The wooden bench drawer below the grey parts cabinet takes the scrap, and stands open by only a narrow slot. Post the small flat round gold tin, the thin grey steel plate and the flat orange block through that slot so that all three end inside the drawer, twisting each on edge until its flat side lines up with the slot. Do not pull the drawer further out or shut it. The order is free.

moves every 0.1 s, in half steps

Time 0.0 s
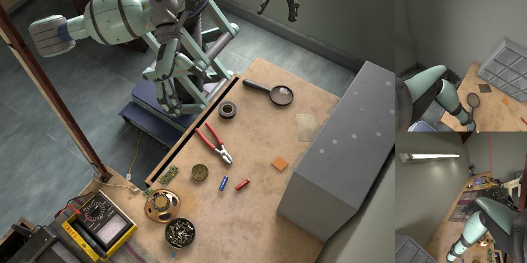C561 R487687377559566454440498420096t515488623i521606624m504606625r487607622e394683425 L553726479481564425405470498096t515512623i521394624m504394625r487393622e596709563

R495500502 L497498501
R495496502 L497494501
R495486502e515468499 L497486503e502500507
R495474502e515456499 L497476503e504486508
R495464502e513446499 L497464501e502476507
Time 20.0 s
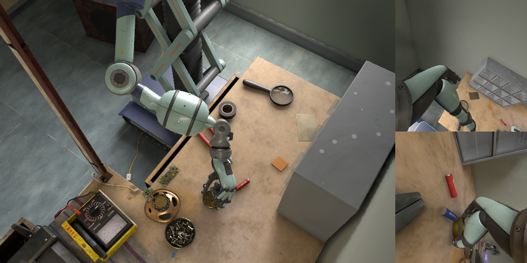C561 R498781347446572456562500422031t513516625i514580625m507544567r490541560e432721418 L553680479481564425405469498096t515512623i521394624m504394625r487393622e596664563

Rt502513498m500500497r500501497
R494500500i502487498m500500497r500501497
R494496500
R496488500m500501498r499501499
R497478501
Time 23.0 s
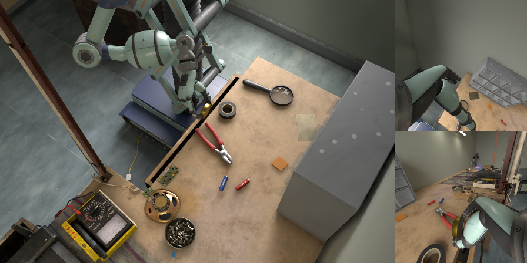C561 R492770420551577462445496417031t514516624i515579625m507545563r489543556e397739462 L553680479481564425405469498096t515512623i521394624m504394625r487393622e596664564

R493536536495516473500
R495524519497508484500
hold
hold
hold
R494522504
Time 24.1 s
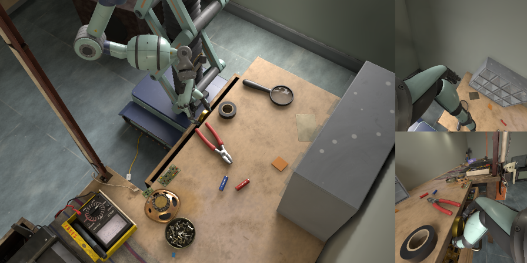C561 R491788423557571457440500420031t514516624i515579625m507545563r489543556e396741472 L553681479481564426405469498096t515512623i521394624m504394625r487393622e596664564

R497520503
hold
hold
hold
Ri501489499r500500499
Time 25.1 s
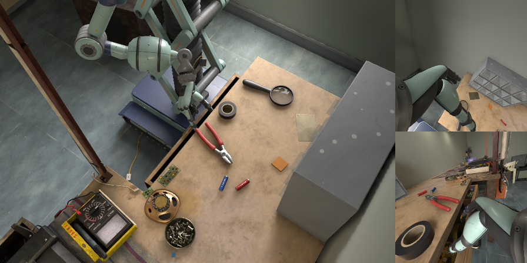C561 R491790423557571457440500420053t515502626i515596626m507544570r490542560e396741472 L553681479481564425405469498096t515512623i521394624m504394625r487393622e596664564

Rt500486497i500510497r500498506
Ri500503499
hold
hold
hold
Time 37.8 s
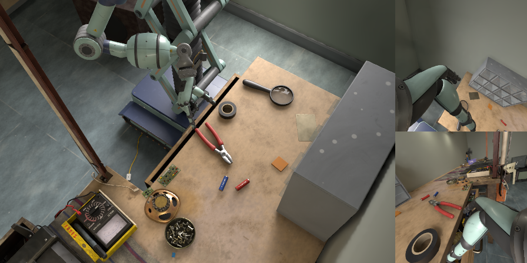C561 R491783423557571458440500420071t515488623i515605624m507543574r490540566e396741472 L553681479481564425405469498096t515512623i521394624m504394625r487393622e596664564

R526408493512486502500e525500445
R555420484514478503500e549510433
R579446476516472504500e576520428
R595468474511470504500e592524430
R602484474507474503500e602522440
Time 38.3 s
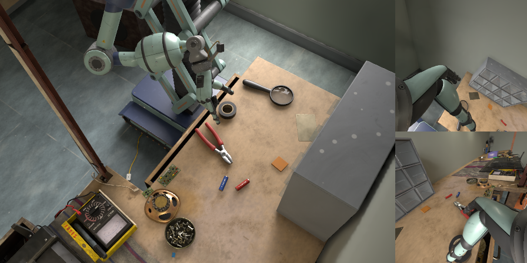C561 R512765418561577482461509408071t515488623i515605624m507543574r490540566e406742456 L553681479481564425405469498096t515512623i521394624m504394625r487393622e596664564

R605494475502476501500e604520451
R605498475498476499500e601514459
R605506475499478497500e601512465
R605510475497480497500e598506473
R605514477493480495500e596504478
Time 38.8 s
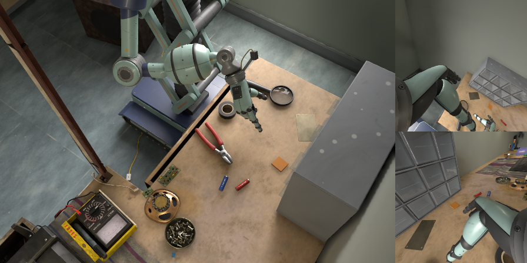C561 R542766412564576494481508402071t515488623i515605624m507543574r490540566e430745446 L553680479481564425405469498096t515512623i521394624m504394625r487393622e596664563

R600518478491480495500e590500482
R589522480491482495500e581498488
R577522484491486495500e574496491
R558524488493490497500
R541524494494492498500
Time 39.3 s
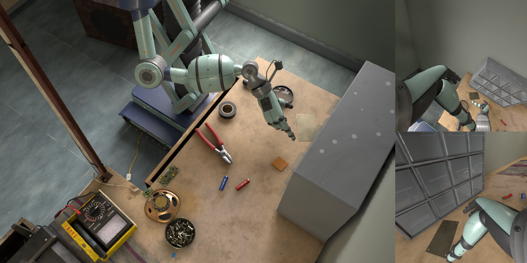C561 R563772407567574497495501400071t515488623i515605624m507543574r490540566e447745443 L553681479481564425405469498096t515512623i521394624m504394625r487393622e596664563

R520514497
hold
R497500503
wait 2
R497500501
hold
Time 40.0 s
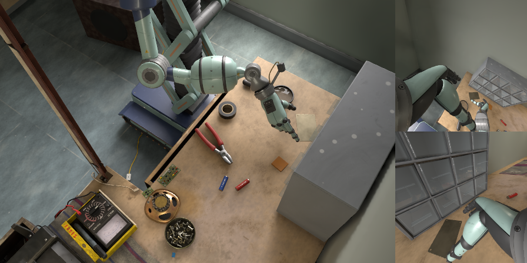C561 R566774407568573498496500400071t515488623i515605624m507543574r490540566e450745444 L553681479481564425405469498096t515512623i521394624m504394625r487393622e596664563

R497500501
R497500501
hold
hold
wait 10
R514502503
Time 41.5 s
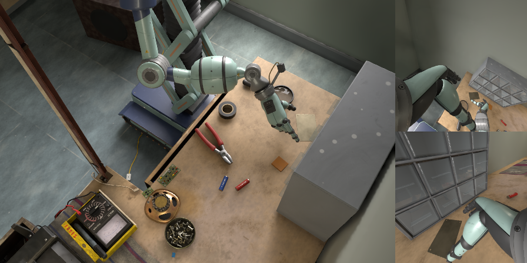C561 R566774407568573498496500400071t515488623i515605624m507543574r490540566e450745444 L553681479481564425405469498096t515512623i521394624m504394625r487393622e596664563

R533506504
R538510506
R535514504
R526522504
R520526503
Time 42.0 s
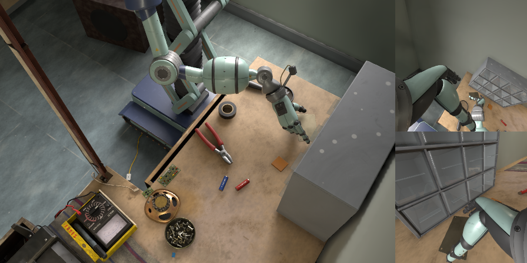C561 R576778407568573498496500400071t515488623i515605624m507543574r490540566e459745447 L553681479481564425405469498096t515512623i521394624m504394625r487393622e596664563

R509524504
R503518503
R499514504
hold
Rt495502501
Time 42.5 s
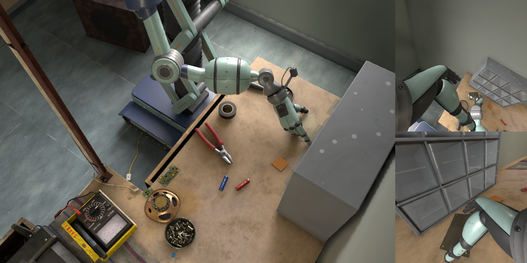C561 R578781408568573498496500400074t519487623i516607623m507543574r490540566e461745448 L553680480481564425405470498096t515512623i521394624m504394625r487393622e596664563

R497512501
Rt494502500
Rt493502500i498498501
Rt493502500i498497501
R497512501499498502500t492502500
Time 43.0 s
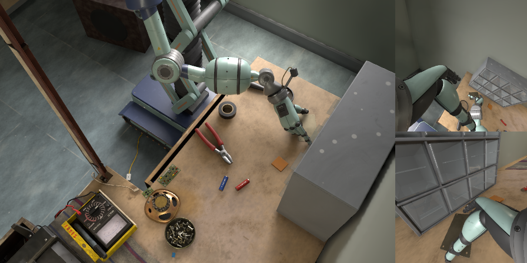C561 R578781408569573497496500400073t518487623i516607623m507543574r490540566e461746448 L553680479481564425405469498096t515512623i521394624m504394625r487393622e596664564

Rt492502500
R495512502t494506501i499496501
Rt496508502i499494502
Rt496511501i499490502
Rt496513501i499487502
Rt496513501
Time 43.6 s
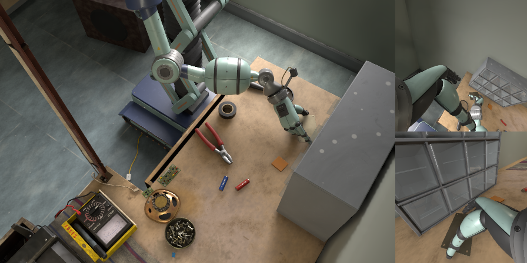C561 R578781408569573497497499400064t518494623i517604624m507543574r490540566e461746448 L553680479481564425405469498096t515512623i521394624m504394625r487393622e596664564

Rt497499501i499489502
Rt497504503i498486503m500500499
Rm500500498r500501499
R497512503t496509502i498488502r500501498
R499504504t496510502i498489502m500500498r500501498e520490493
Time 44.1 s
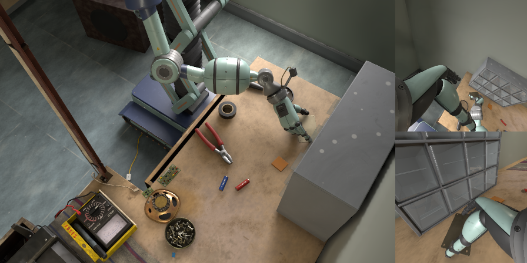C561 R578781408569573498497499400062t519494625i517597625m507543573r490541565e461745448 L553680480481564425405470498096t515512623i521394624m504394625r487393622e596664563

R499492502t496511502i499488502m500500498r500500498
R497482501t496510501i499489501m500500498r500500498
R497472501t498508501i500491500
R497462501t501510501i500489500m500501499r500500499
R497462501t502512502i500488501m500501499r500500499
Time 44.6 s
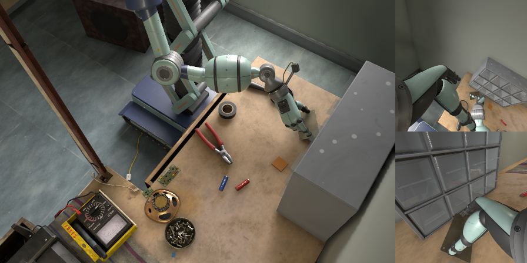C561 R578774408568573498497500400055t516498626i515591626m507544570r490541562e461744446 L553680479481564425405469498096t515512623i521394624m504394625r487393622e596664563

R497476503t502515501i500486500m500500499
R497492501t501516501i500485500m500500499
Rt501517501i501484500m500500499r500500499
Rt500519501i501482500m500500499
Rt500520501i501480500m500500499
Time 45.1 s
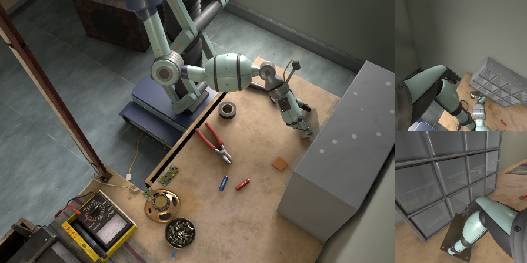C561 R578773408568573498497500400055t517498625i515592626m507544568r490541561e461744445 L553681479481564426405469498096t515512623i521394624m504394625r487393622e596664563

R497496503t500522501i501479500
R485492511497498501500t500523501i501477500m500500499r500501499
R462486528495492502500t500524501i501476500
R441478542488482508500t500526501i501475499m500500499e452498480
R430474549480472514500t501527501i502474499r500500499e440488467
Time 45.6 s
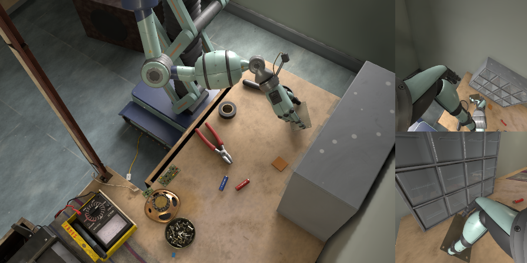C561 R569769414565576499507493401055t517498625i514592626m507544567r490542560e453745444 L553681479481564426405469498096t515512623i521394624m504394625r487393622e596664563

R429476548475464516500t500528500i502472498m500500499e436480461
R434480546471460519500t500530500i502471498e438472460
R437482543468458518500e443466457
R440484540466458517500t501533500i502469498m500500499r500500499
R442488536466458517500
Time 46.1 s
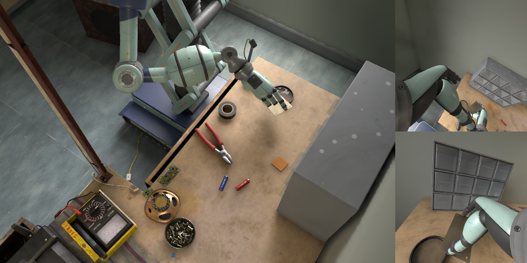C561 R551765426552586496546469417055t517498625i515592626m507544566r490542558e432737433 L553681479481564426405469498096t515512623i521394624m504394625r487393622e596664564

R442488534466458517500t501535499i502467497
R446490531465458514500t501537499i502466497m500501499r500501499
R448494530463460514500t501538498i502464496
R450496530461460513500
R453494529462460511500t501540498i502462495m500500499e476454472
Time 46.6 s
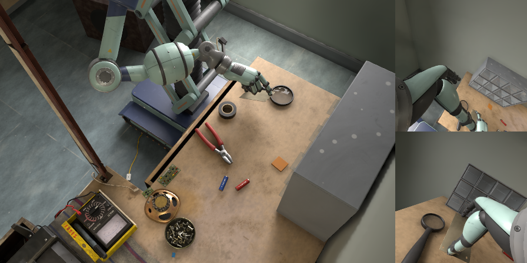C561 R537763432544588484575454451056t517498625i515592626m507545565r490543557e417724425 L553680479481564425405469498096t515512623i521394624m504394625r487393622e596664564

R452496527460460511500t501541498i503461495e478454474
R452500525458462510500t501543497i503460494r500500499e479460481
R455502524458464510500t501544497i503459494
R456502522457462507500t501545496i503457493m500500499
R456504522457462505500
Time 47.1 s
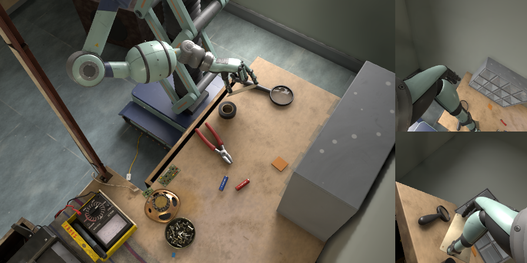C561 R524763439546580463588453507056t518498625i514592626m507545563r490543556e407712421 L553681479481564425405469498096t515512623i521394624m504394625r487393622e596663564

R456506522456464505500
R458508521454466504500
R459510519454468504500
R459512517454468504500
R460514515454466502500
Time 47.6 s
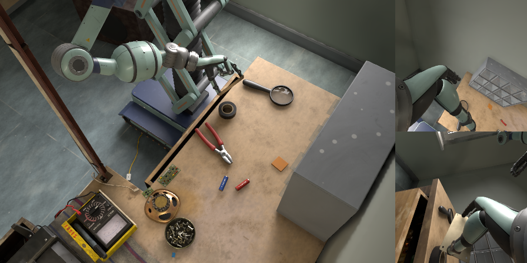C561 R514765443559562447579469553056t518498625i514592626m507545563r490543556e401704420 L553681479481564425405469498096t515512623i521394624m504394625r487393622e596664564

R461516513452468501500
R463520512453470500500
R469524510455472500500t499546496
R473528509460474500500
R480522507470482500500
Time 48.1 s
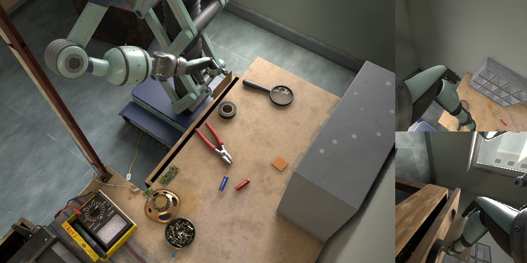C561 R507769445573540444563496578056t517498625i514592626m507545563r490543556e398701421 L553680479481564425405469498096t515512623i521394624m504394625r487393622e596663564

R490510503487492500500
hold
hold
hold
R498524499
R499550497e521542508
